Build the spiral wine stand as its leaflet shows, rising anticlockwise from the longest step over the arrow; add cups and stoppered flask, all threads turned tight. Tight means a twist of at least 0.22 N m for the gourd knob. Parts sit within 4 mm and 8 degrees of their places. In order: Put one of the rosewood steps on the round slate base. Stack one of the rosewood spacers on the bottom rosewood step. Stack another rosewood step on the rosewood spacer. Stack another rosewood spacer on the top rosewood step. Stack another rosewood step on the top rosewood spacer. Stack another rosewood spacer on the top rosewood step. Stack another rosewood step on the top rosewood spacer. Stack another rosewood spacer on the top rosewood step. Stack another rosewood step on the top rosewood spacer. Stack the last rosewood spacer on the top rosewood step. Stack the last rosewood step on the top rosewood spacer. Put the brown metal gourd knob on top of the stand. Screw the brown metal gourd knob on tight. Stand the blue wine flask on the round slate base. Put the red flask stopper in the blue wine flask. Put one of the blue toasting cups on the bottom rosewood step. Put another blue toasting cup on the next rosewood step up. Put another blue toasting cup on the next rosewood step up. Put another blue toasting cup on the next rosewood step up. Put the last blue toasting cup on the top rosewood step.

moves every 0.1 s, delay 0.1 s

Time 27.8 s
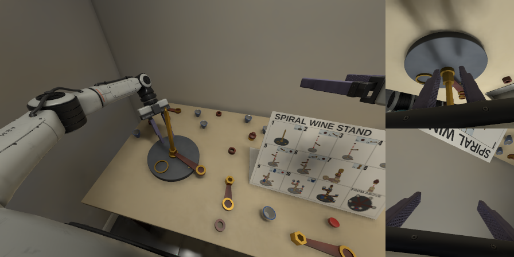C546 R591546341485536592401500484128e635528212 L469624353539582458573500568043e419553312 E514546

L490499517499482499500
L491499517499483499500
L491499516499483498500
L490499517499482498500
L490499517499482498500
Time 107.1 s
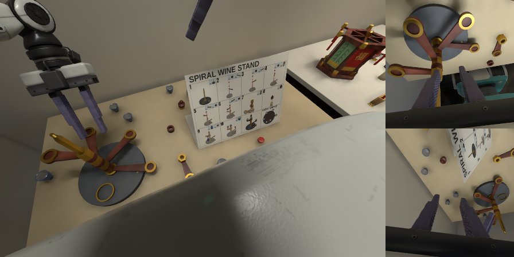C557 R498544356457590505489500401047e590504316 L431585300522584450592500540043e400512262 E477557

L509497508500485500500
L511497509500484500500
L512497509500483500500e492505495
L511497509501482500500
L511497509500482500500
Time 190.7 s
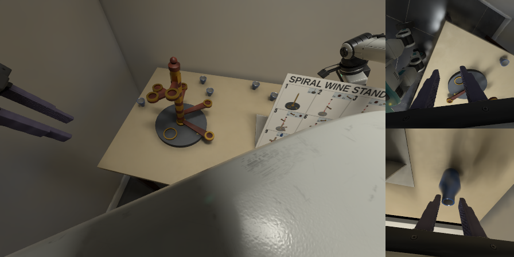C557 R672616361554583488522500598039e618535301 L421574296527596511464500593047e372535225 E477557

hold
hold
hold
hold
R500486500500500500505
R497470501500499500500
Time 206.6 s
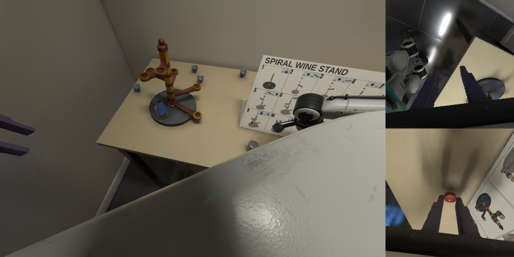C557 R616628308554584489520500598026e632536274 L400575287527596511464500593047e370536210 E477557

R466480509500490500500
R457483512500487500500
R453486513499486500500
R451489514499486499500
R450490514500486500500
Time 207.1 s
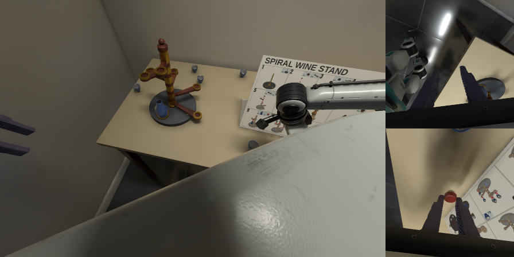C557 R593619314555583502496500600026e623535293 L400575287527596511464500593047e370536210 E477557

R450491513500486500500e465495547
R450491513500485500500e461495544
R450492514500485500500e459495540
R450492514499485501500e457496534
R450491514500486501500e455493529
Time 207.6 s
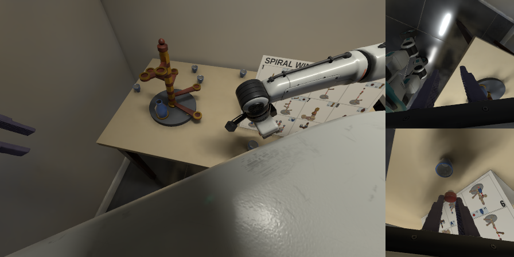C557 R562613322552583519465500594026e601533316 L400575287527596511464500593047e370536210 E477557

R449491514500486501500e455494525
R449491514500485500500
R449492514500485500500
R449492513500485501500
R449492513500485501500
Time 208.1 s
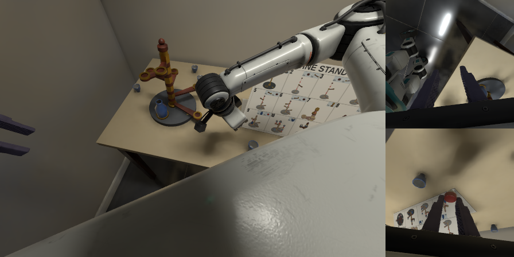C557 R536609329545583531443500582026e575531327 L400575287527596511464500593047e370536210 E477557

R449491514500485501500e459492506
R449491514500485501500
R449491513500485501500
R448491513500485500500
R448491513500485500500
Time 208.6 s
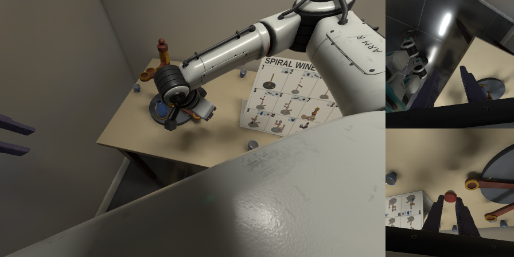C557 R508604336535584542422501563026e553528329 L400575287527596511464500593047e370536210 E477557

R448492513501485501500e467492496
R449492514501485501500
R449491514500485501500
R448491515500485501500
R450493517501485501500
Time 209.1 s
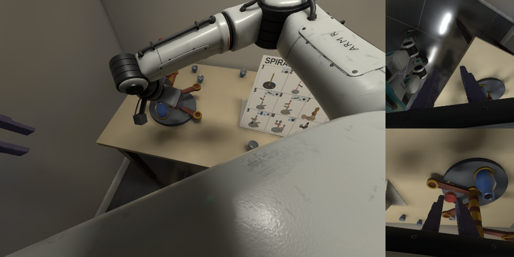C557 R479599343521584550408501538026e536525326 L400574287527596511464500593047e370536210 E477557

R456495520501486501500
R465497522500488501500e483498494
R480500522500493501500
R494503520501497501500
R501504513
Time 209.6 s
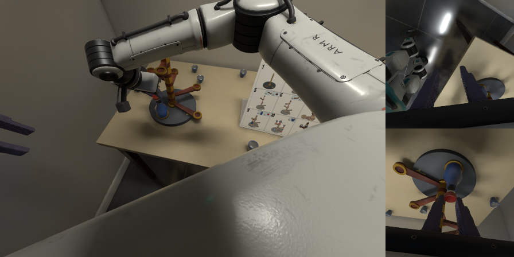C557 R463598354512584553402500522026e528526323 L401575287527596511464500593047e370536210 E477557

hold
hold
hold
R500506500
R501513499
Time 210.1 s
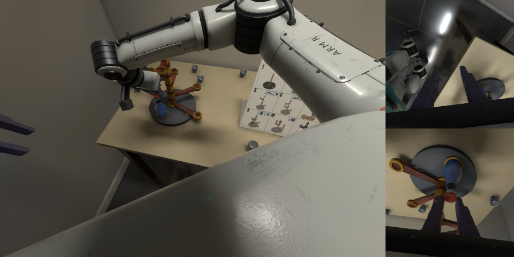C557 R464600355512583554402500522026e529526323 L400575287527596511464500593047e370536210 E477557

R501514499
R500511499
R499507500
R500506500
R500506500
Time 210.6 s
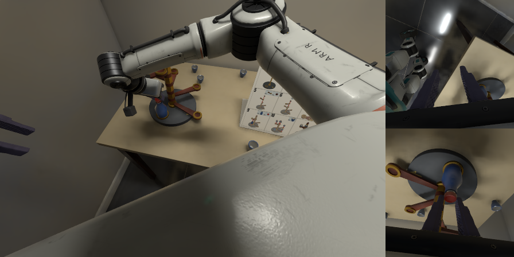C557 R464605355512583554402500522026e528530323 L400575287527596511464500593047e370536210 E477557

R500505500
hold
R500499500499500500514
hold
R501499500500500500500
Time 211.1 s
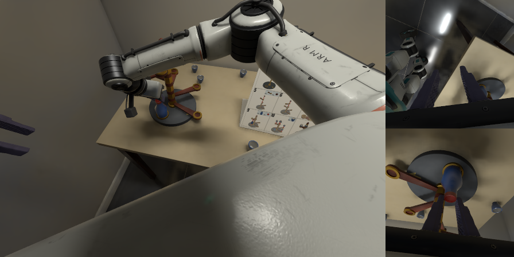C557 R464606355512584553402500522026e528530323 L400575287527596511464500593047e370536210 E477557

R501499500
hold
hold
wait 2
R499497490500499500500
R500494481500498500500
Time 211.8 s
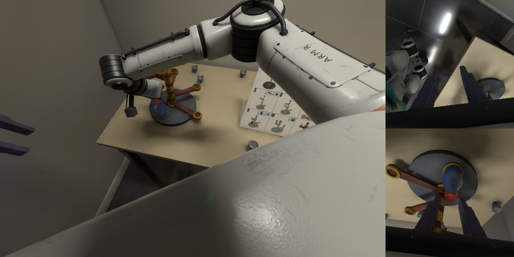C557 R464606353512584553402500521040e528530323 L400575287527596511464500593047e370536210 E477557

R509494481499494500500e512489504
R520497485498490500500e529489509
R530500490497486500500e542491511
R536502494497484500512
R539502497496483500500
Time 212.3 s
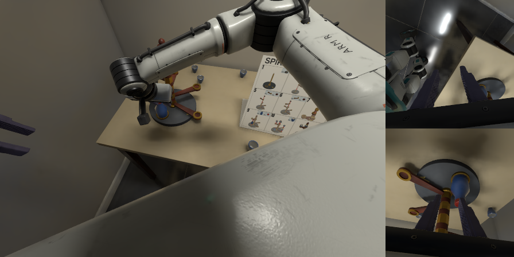C557 R474604346502585553400500503040e546525328 L400574287528596511464500593047e370536210 E477557

R540504498496483499500
R540505499497483499500
R540504499497483499500e558496492
R540504497496483499500
R540505495496483498500
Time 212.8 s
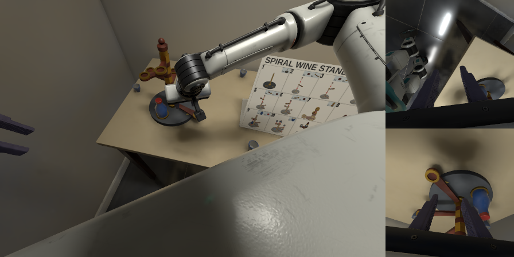C557 R498606345484588544406500467052e580524325 L400574287528595511464500593047e370536210 E477557

R539505493497483498500
R538505490497483498500
R538504487497483498500
R538504486497483498500
R537505484497483498500
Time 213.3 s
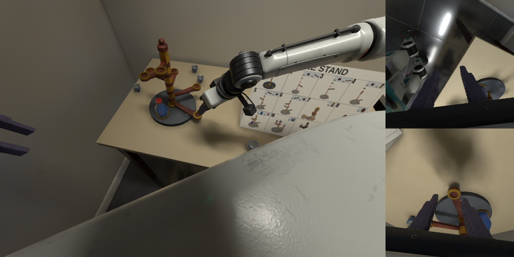C557 R518608340475591533420500441052e609527310 L400575287528595511464500593047e370536210 E477557

R536505481498483497500
R536505478498483497500
R536504477498483497500
R535504476498482497500
R535505475498482497500
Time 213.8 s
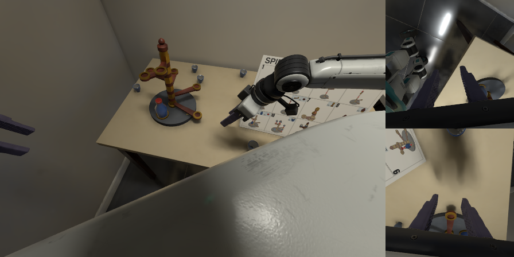C557 R538611329470593521443500418052e628535285 L400574287528595511464500593047e370536210 E477557

R535507474498483497500
R535508475499483496500e512516454
R533510476499484496500
R528512479499486497500
R520514486499490498500
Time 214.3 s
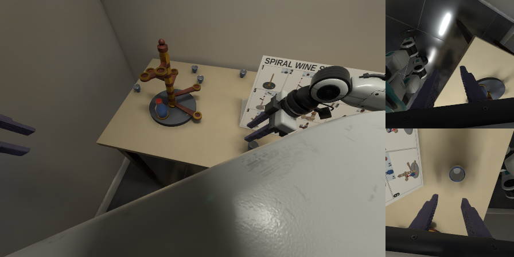C557 R558616314470595508474500403052e634542260 L400575287527596511464500593047e370536210 E477557

R510514494499495499500
R504510498500498499500
hold
hold
hold
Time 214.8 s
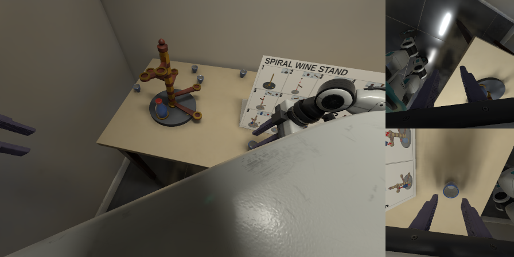C557 R561620313471595506479500402052e635542258 L400575287527596511464500593047e370536210 E477557

hold
hold
R500500501
hold
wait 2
R500507500
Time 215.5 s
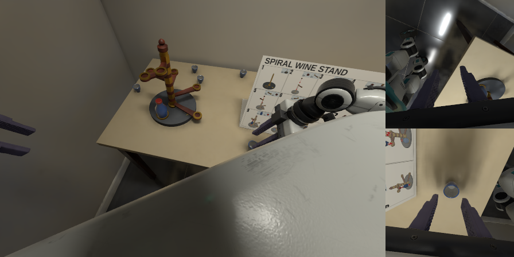C557 R561620313471595506479500402052e635542259 L400575287527596511464500593047e370536210 E477557

R500515500
R500518500e499492511
R500517500e499489513
R500514500e499491511
R500511500e499495508
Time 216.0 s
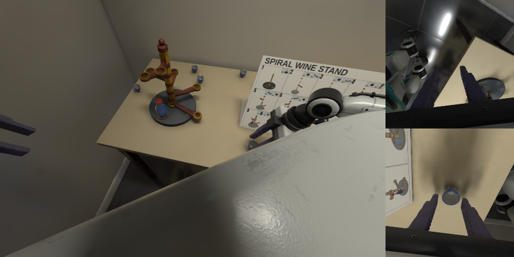C557 R560629313471596506479500402052e634538264 L400575287527596511464500593047e370536210 E477557

R500506500
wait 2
R500500499500500500460
R500500500500500500460
R500501500500500500460
hold
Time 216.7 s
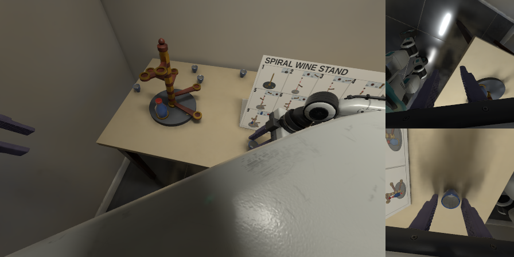C557 R560630313471595506479500402038e634537265 L400575287527596511464500593047e370536210 E477557

R500501500500500500462
hold
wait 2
R498491501
R495482504500501500500
R485478511500502500500
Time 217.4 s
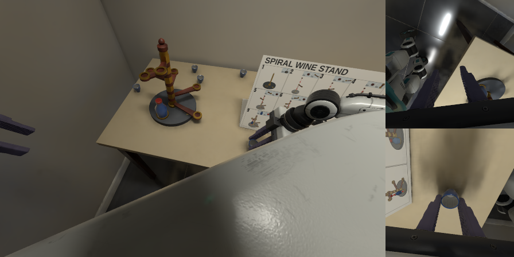C557 R559625314471595507477500403037e634537265 L400575287527596511464500593047e370536210 E477557

R474479517499503500500
R467482523499503500500
R463485526500503500500
R461486527501504500500
R461488527501504500500
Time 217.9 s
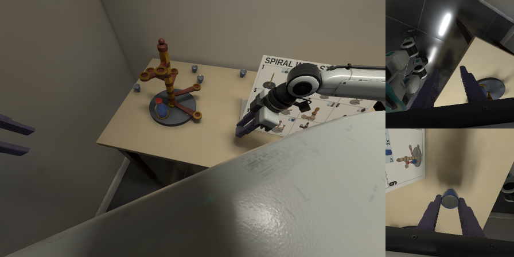C557 R541617326472596508472500404037e626534289 L400575287527596511464500593047e370536210 E477557

R461489527500504501500e471489544
R461490527500504501500e468488541
R461491527501504500500e465488538
R460492526501504500500
R460493526501503501500
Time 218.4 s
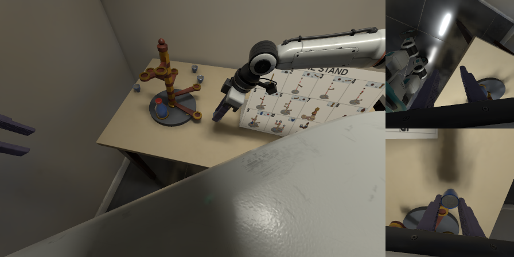C557 R519611340473596510465500406037e607528311 L400574287527596511464500593047e370536210 E477557

R461496524500503501500
R467500519
R475503513
R486502506
hold
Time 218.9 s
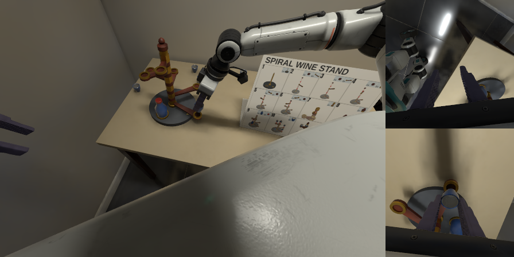C557 R503611349473596511462499407037e591527321 L400574287527596511464500593047e370536210 E477557

hold
hold
hold
hold
R501507500
R501514500
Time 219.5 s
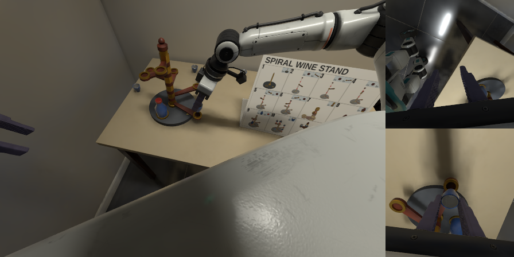C557 R504612349473596511462500407037e592528321 L400574287527596511464500593047e370536210 E477557

R500515500
R500512500e496502502
R500509500501500500500e498500501
R500507500
R500506500
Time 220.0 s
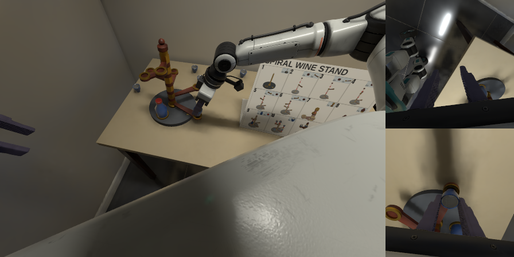C557 R504618349473595512462500407037e590530322 L400575287527596511464500593047e370536210 E477557

R500505500500500500515
hold
hold
hold
hold
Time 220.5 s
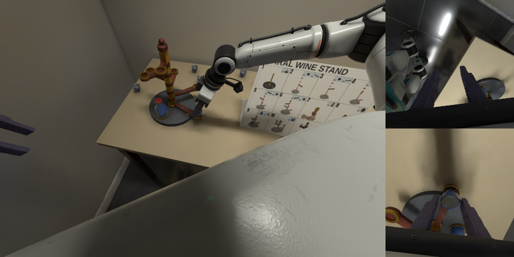C557 R503620349473595512462500407052e590530322 L400574287527596511464500593047e370536210 E477557

hold
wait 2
R502493500 L505500488
R504486500500501500500 L511500475
R505484502500502500500 L514499465500499500500
R504486506500503501500 L516499462
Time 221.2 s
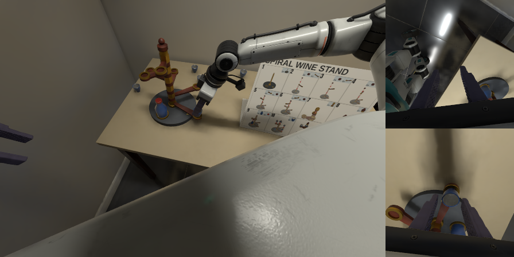C557 R505615350473595512461500408052e592529321 L405574278527596511463499593047e369535201 E477557

R504489511500504501500 L514500467
R504491515500505501500 L511500475
R504492520501507502500 L506500486
R504493525502509502500 L502500495
R504495533502511502500e496498502
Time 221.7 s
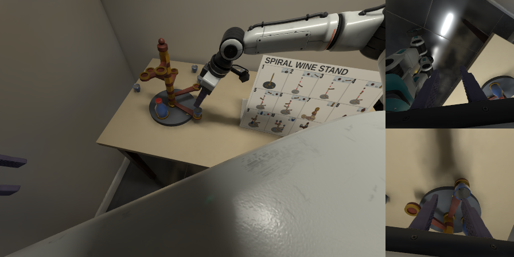C557 R507610359471594517450500413052e594528320 L409574266527596511463500593047e371534191 E477557

R504496540502513503500e494498503
R505496547503516504500e492499504
R506498551504517504500
R505499553504518504500
R505500553504518503500
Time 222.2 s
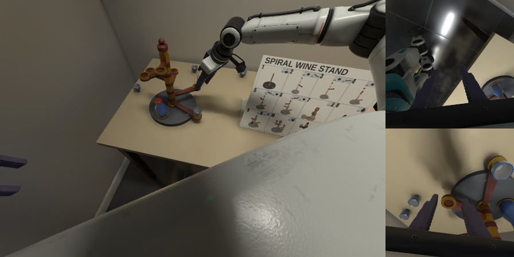C557 R510608385472591530427499432052e588529323 L409574266527596511463500593047e370534191 E477557

R506502552505518503500
R506504551505518503500e477505508
R506507550505518502500
R505511547506517502500
R504515537505515501500
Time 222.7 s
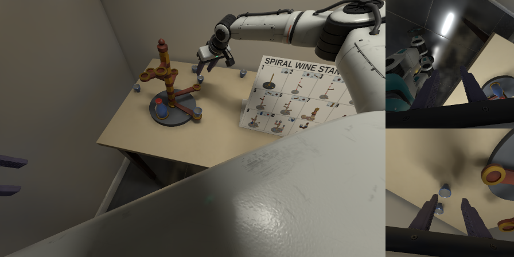C557 R513613415481587546407500463052e574534328 L409575266527596511463500593047e371534191 E477557

R503516525504511501500
R502510513503506501500
R501504504
hold
hold
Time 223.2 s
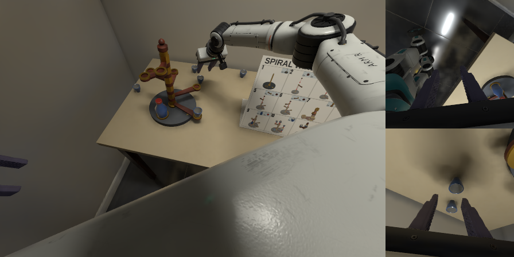C557 R513616420484585550405500470052e568538328 L409575266527596511463500593047e370534191 E477557

hold
hold
B505500500
B517500500
B532500500
B544500500
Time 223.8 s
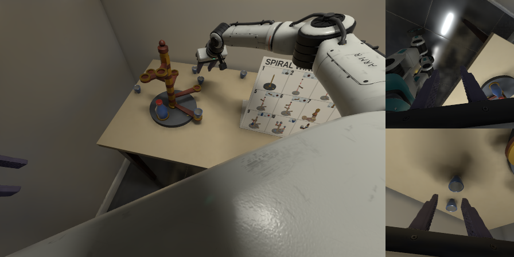C557 R513616420484585550405500470052e566538331 L409574267527596511463500593047e369534194 E477557

B550500500
B548500500
B540500500
B526500500
hold
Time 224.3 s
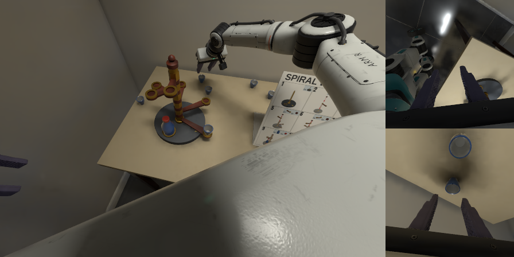C558 R514617419484585549405500470052e568538328 L410575266528596510463500593047e371534190 E477557

hold
hold
hold
hold
hold
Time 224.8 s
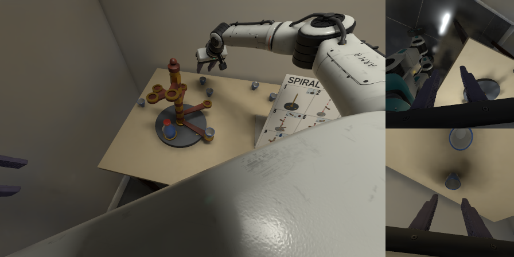C557 R513616420484585550405500470052e568538328 L409575266527596511463500593047e371534191 E477557

hold
hold
hold
R499498500
R498497500
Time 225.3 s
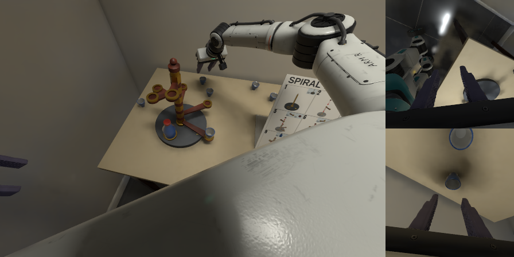C557 R513616420484585550405500470052e568538328 L409575266527596511463500593047e371534191 E477557

R498505500
R499513500
R500511500
hold
hold
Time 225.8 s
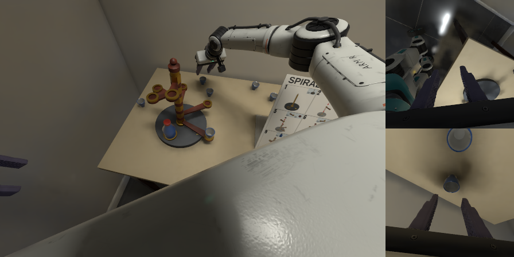C557 R513619420484585550405500470052e566540328 L409575266527596511463500593047e371534191 E477557

hold
R500500500
R500500499
hold
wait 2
R500508500
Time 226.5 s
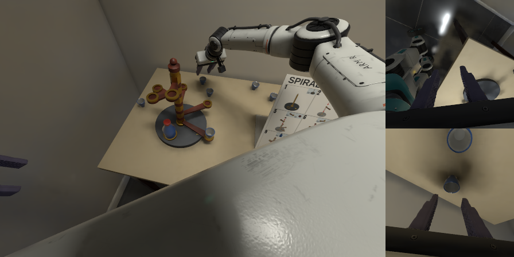C557 R513619419484585550405500470052e567539328 L409575266527596511463500593047e370534191 E477557

R500515499
R500518499
R500518500
R500515500
R500511500
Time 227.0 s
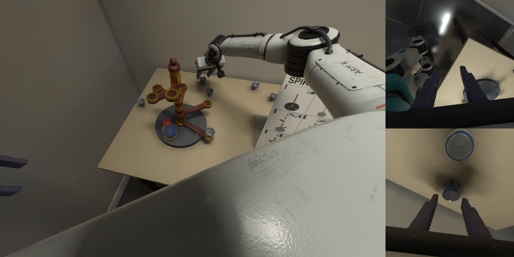C557 R513628419484585550405500470052e564545328 L409575266527596511463500593047e371534191 E477557

R500505500
hold
hold
R500500500500500500460
R500501500500500500460
R500501500500500500460
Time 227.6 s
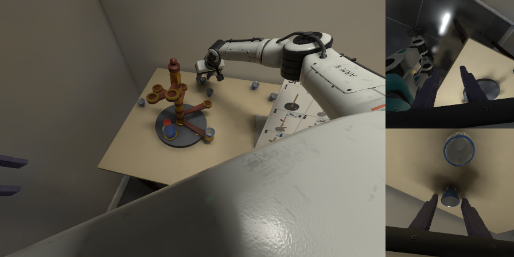C557 R513630419484585550405500470052e564546328 L409575266527596511463500593047e371534191 E477557

hold
hold
R500500500500500500490
R500500500500500500490
R500500500500500500490
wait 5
R500490498500499500500
R500479493500498500500
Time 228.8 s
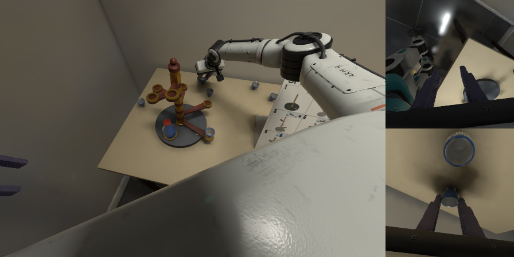C557 R513630419484585550405500470037e565545328 L409575266527596511463500593047e371534191 E477557

R501473480500495500500e526475500
R501473468500492500500e537473495
R501475460499490500500
R501477455499489500500
R501478453499488500500
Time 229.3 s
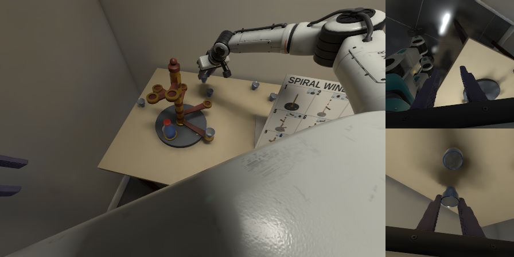C557 R513615404478585548409500458037e585533324 L409575266527596511463500593047e371534191 E477557

R500480452499488500500
R500481452499488500500e530489484
R500482452499488500500e528490483
R501483452499488500500e527494482
R501484452499488499500e525495482
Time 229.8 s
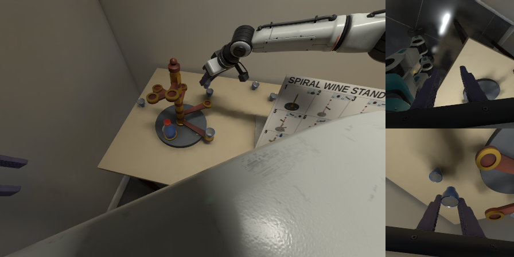C557 R514603375467585541422500437037e602528315 L409575266527596511463500593047e371534191 E477557

R500486457499489499500
R500491464499491500500
R500497475499493500500
R500502486
R500503495
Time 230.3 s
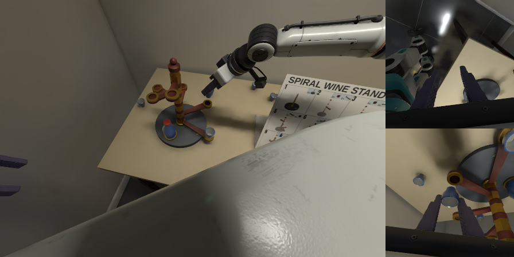C557 R514599359462585536432500427037e610527309 L409574266527596511463500593047e370534191 E477557

R500502499
hold
hold
R499508500500499500500
R499515501
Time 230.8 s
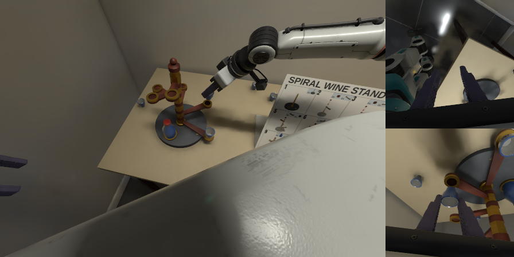C557 R514602358462586535433500426037e609528309 L409575266527596511463500593047e371534191 E477557

R500515501
R500512500
R500509499
R500507500
R500506500
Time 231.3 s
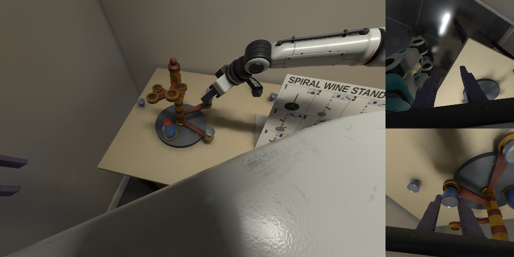C557 R514607358461585535433500426037e609530310 L409575266527596511463500593047e371534191 E477557

R500505500500500500516
hold
hold
hold
hold
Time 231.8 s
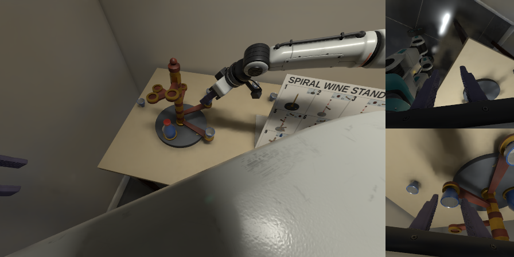C557 R514609358461585535433500426053e608530310 L409575266527596511463500593047e371534191 E477557

hold
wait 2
R507489496
R516479494499500499500
R530480498496501496500
R541485504494500493500
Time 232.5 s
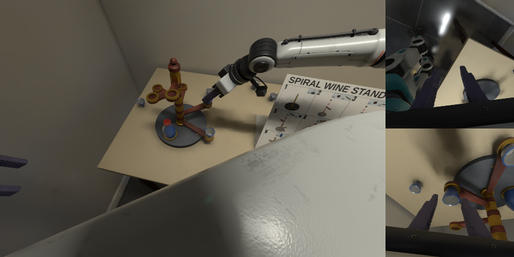C557 R522602357464587533432500426053e614529305 L409575266527596511463500593047e370534191 E477557

R548491509492500492500
R552496513491500491500e508497490
R553500516491500490500e503497496
R552503517491500490500e500498500
R552506517492500491500e499499501
